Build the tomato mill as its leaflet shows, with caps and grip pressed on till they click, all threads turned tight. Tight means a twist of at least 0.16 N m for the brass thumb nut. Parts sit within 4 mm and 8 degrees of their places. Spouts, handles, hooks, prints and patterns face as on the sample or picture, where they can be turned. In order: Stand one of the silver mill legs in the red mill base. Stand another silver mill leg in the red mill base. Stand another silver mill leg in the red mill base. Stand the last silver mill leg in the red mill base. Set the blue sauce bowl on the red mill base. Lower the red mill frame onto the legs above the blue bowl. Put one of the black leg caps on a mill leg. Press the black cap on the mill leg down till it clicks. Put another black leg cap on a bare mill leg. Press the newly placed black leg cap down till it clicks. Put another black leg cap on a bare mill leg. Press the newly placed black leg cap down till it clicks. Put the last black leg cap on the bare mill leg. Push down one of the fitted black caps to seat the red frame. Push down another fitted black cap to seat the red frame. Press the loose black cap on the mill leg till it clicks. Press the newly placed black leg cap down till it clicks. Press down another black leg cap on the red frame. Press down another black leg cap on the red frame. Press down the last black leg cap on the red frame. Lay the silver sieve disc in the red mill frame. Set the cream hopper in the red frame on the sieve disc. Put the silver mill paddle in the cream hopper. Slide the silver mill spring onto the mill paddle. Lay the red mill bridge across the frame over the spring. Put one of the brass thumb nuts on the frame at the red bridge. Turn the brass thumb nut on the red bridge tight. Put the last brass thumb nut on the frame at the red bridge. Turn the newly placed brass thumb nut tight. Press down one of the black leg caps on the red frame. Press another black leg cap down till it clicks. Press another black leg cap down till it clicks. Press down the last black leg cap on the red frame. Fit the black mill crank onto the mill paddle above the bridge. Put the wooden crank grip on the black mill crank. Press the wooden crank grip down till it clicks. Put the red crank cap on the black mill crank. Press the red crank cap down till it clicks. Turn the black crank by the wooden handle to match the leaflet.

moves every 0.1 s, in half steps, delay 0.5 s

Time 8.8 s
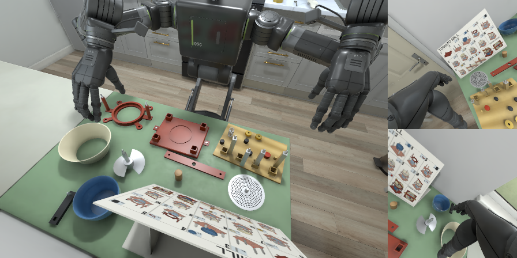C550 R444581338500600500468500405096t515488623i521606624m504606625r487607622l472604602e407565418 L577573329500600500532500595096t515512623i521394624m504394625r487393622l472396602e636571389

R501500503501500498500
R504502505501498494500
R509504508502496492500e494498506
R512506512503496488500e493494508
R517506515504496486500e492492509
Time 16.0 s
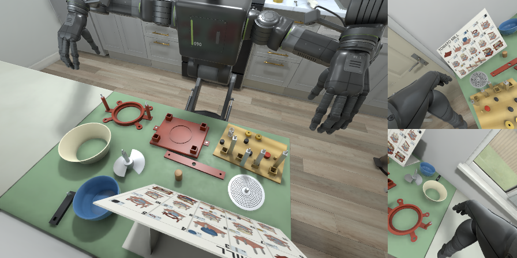C550 R402583402500600500468500405096t515488623i521606624m504606625r487607622l472604602e386562495 L576573329500600500532500595096t515512623i521394624m504394625r487393622l472396602e636571388

Lm501502492l500502476
Lm500500495l500500494
Lm500500496r500500496l500500496
L500500500t500497501i500508502
L500512500500502500500t500492502i500514502
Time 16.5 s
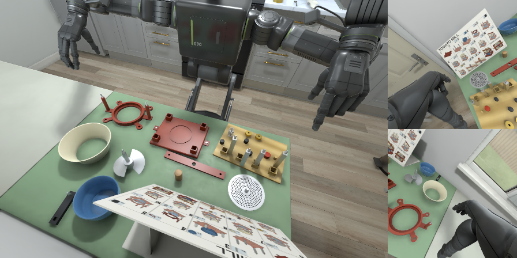C550 R402583402500600500468500405096t515488623i521606624m504606625r487607622l472604602e386562495 L576573329500600500532500595072t515512623i515395624m506456582r490460576l479462576e636571388

L499528497500504500500t500489501i500516501
L500556496500508500500t500488501i500512500
L498578492500512500500t500490500i500510500
L500598488500514500500t500490500i500512500
L498604487500516500500t500490500i500512500
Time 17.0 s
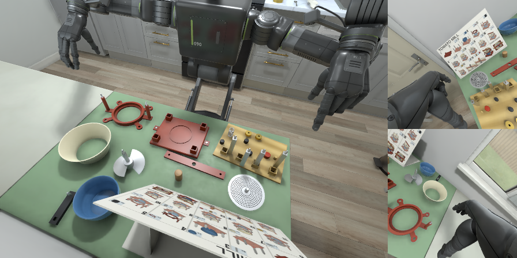C550 R402583402500600500468500405096t515488623i521606624m504606625r487607622l472604602e386562495 L576573328500600500532500595069t515511623i515399625m506456574r490460566l478461560e636571388

L500600488500514500500t500490500i500512500
L499592490499512502500t500491500i500505500
L499572495497508501500t500491500i500505500
L499548497t500491500i500504500
L500522500500502500500t500501500i500503500
